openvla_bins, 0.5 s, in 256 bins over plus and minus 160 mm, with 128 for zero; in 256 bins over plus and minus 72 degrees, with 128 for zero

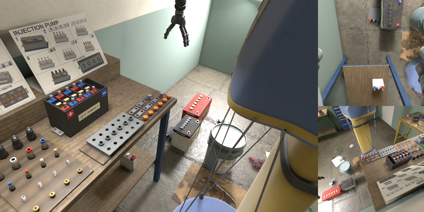R 123 -480 1610, -8 80 60, 80 41 -44, 152, tips 0 -92 176, 15 90 178, -15 90 178. Base. Camera 1565, 9 -79 -61

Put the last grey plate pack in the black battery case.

149 137 148 134 72 84 255 128 128 128 128 128 128 128 128 128 128 128 128
